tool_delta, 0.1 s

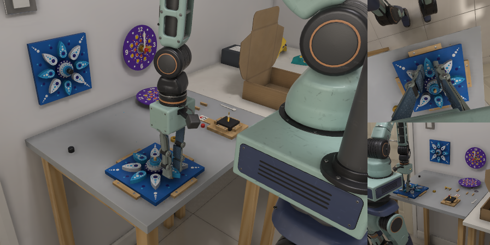R -18 513 708, 0 100 0, -65 0 -76, 25. Camera 562, 1 48 88, 100 -2 0

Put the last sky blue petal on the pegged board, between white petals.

R499500505500500501492
